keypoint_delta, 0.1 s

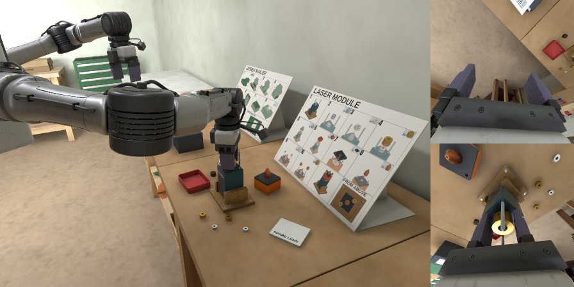R 18 368 708, 0 100 0, -24 0 -97, 41. L -324 165 999, 0 100 0, 78 0 -63, 94. Base. Camera 495, -2 40 91, 100 6 0

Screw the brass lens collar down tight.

R500501499474499501526499499 L500500500 B500500500
